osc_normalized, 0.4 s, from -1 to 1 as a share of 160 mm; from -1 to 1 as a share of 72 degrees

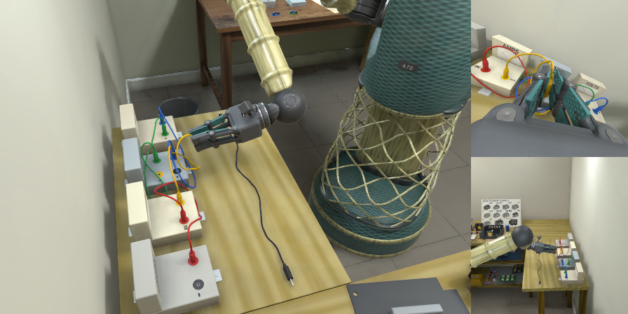R 862 -289 131, 77 -59 -23, -58 -80 14, 11. Base. Camera 1343 184 688, -59 -44 -68, -60 80 0

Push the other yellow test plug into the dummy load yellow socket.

[0.416, -0.295, -0.033, -0.011, -0.184, -0.018, 1.00, 0.000, 0.000, 0.000]
